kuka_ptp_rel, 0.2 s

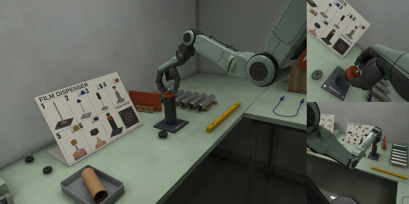R joints -31 20 89 13 -74 -21, 580 368 190, 0 0 -100, 62 79 0, 45, tips 19 23 148, 31 87 150, 8 87 150, -13 51 73. Torso joints 800. Camera -444 449 538, 93 0 -37, -3 -100 -8

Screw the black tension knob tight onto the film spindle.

PTP_REL {A1 0.00, A2 0.56, A3 1.97, A4 -0.15, A5 -2.48, A6 0.59}
GRIP(60.7)
SET_thumb({thumb_x 0.0, thumb_y -2.3, thumb_z 0.1})
SET_index({index_x 0.8, index_y 5.2, index_z 0.1})
SET_middle({middle_x 0.0, middle_y 6.2, middle_z 0.0})
SET_ring({ring_x 0.1, ring_y -1.5, ring_z 4.1})
